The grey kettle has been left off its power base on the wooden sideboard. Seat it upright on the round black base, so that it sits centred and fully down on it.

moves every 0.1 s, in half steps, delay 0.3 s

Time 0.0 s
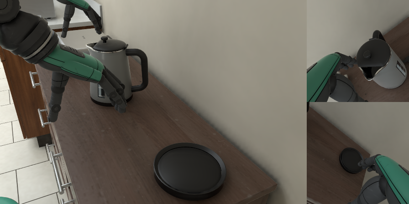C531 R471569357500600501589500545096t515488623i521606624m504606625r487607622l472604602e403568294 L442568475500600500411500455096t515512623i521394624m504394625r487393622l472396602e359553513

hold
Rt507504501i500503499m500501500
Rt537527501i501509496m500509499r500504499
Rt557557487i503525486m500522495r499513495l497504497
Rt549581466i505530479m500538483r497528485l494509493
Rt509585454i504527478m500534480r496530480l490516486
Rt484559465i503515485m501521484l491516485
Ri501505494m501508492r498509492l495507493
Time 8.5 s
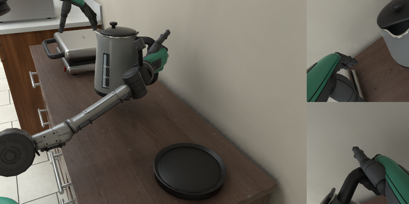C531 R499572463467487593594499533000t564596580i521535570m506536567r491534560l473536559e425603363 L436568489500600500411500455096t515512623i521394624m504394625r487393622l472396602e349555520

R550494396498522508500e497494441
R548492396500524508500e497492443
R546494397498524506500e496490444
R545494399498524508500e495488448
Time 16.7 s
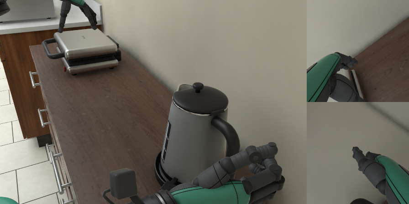C531 R534568332542482589590493456000t564595579i523580605m505584611r487578606l468568591e412601316 L436568489500600500411500455096t515512623i521394624m504394625r487393622l472396602e349555520

done
